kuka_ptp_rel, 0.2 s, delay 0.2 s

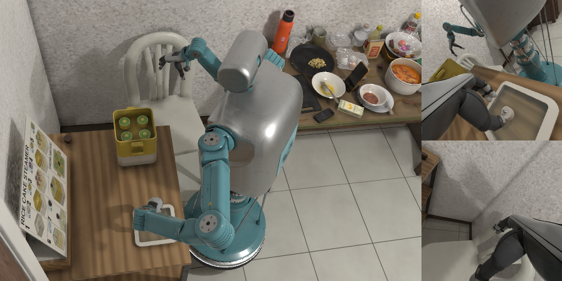R joints 29 13 -13 126 9 -107 19, 480 -200 132, 0 0 -100, 100 0 0, 96, tips 15 -12 123, 21 106 124, 4 106 125. L joints 83 123 -110 124 123 -54 -97, 181 421 74, 1 0 -100, -30 95 -1, 43, tips 15 -18 124, 24 -76 125, 6 -76 125. Torso joints 293. Base. Camera -186 1049 1624, 18 -55 -81, -88 -46 12

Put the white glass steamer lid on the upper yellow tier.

L: PTP_REL {A1 0.01, A2 0.00, A3 -0.11, A4 -0.05, A5 0.00, A6 0.03, A7 -0.10}
L: GRIP(43.8)
